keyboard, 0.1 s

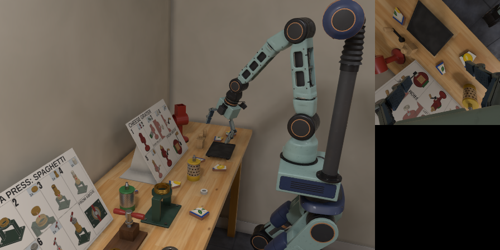R 160 619 1595, -27 92 27, 59 39 -71, 138. Base. Camera 782, 1 34 94, 100 -3 0

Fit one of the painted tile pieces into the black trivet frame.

> d3 f2 s1 k3 e7 j1
